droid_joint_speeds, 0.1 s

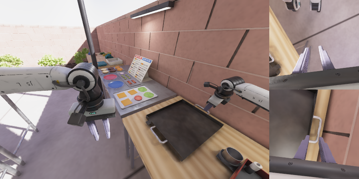R joints 77 59 -75 67 -112 72 -22, 611 -530 941, 35 -20 -92, 46 -82 35, 32. L joints 109 36 -97 116 -75 88 -92, 378 121 1027, 0 1 -100, -17 99 1, 33. Torso joints 388. Base. Camera 160 -3 1379, 85 -3 -52, -3 -100 0

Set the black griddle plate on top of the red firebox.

[-0.07, -0.27, -0.05, -0.32, -0.25, -0.28, 0.17, 0.75, -0.21, -0.81, -0.05, -0.64, -0.13, -0.15, 0.42, 0.75, 0.001, 0.000, 0.000, 0.00]
